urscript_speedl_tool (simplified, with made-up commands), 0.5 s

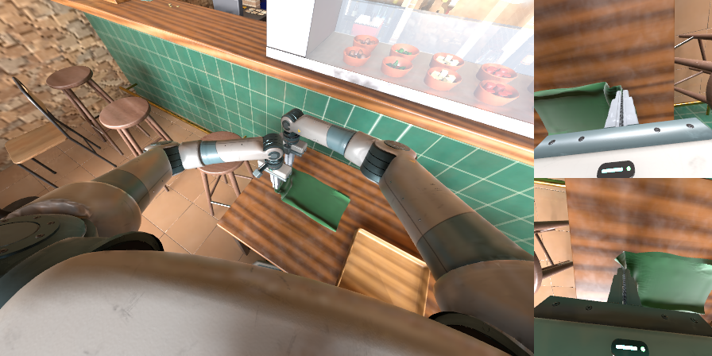R 106 704 510, 4 100 -8, 81 -8 -57, 3. L 42 702 402, 9 100 1, -81 7 58, 3. Base. Camera 1543, 0 85 53, 100 0 0

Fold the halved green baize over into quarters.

right: speedl(in_tool([0.001, 0.010, -0.011, 0.00, -0.01, 0.00]), a=5)
right: rq_move(255)
left: speedl(in_tool([-0.001, -0.009, -0.009, 0.00, 0.00, 0.00]), a=5)
left: rq_move(245)
set_base([0.000, 0.000, 0.000])
